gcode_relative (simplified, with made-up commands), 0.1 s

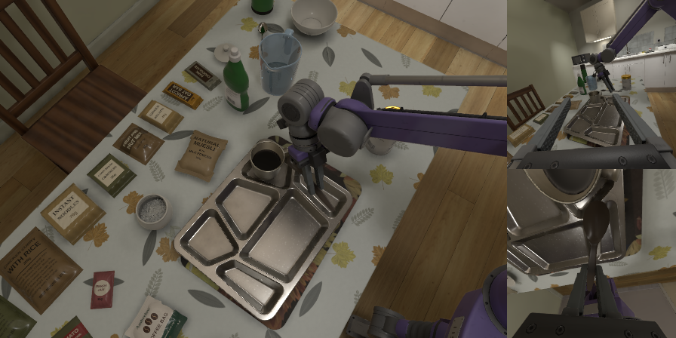R 430 -279 117, -35 28 -89, -63 -77 1, 15. L 471 123 285, 18 -98 -7, -98 -17 -11, 80. Camera 468 64 904, 13 -39 -91, -94 -34 1

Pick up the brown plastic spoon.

T1 G91 G1 X14.2 Y7.9 Z4.3 A1.0 B1.0 C-3.6 S0.0
